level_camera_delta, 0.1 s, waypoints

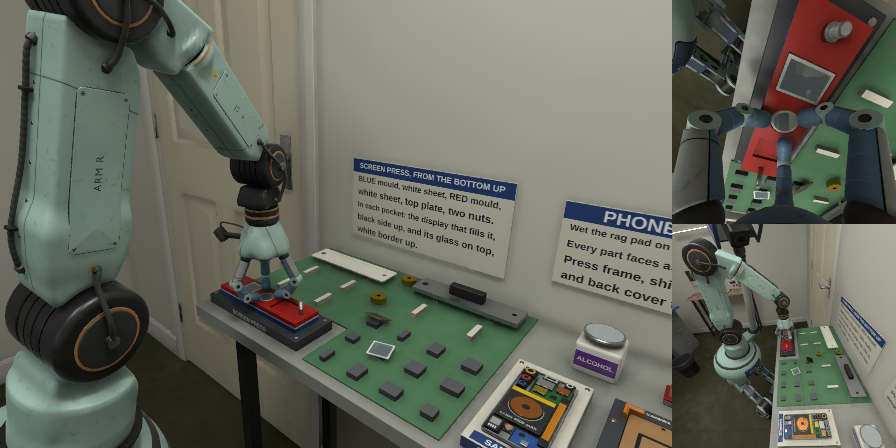R -129 395 718, 0 100 0, 76 0 65, 33, tips 0 -24 132, 22 12 132, -21 12 132. Base. Camera 422, 0 33 94, 100 0 0

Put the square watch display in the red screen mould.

R500500500500500500499t500500500i500500500m501500500 B500500500
